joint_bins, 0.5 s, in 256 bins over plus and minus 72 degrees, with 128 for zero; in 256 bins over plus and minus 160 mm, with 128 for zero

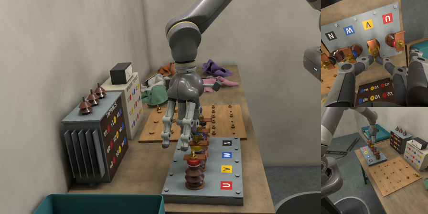R joints -32 45 2 80 -15 62 -51, 599 368 158, 0 5 -100, 39 92 5, 3, tips 0 -14 176, 30 102 174, 0 12 178, -30 97 176. Torso joints 796. Camera 546 1253 573, 14 -93 -35, -99 -11 -10

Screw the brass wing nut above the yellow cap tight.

117 126 112 129 138 132 186 76 128 112 128 128 144 116 128 144 128 128 148 115 128
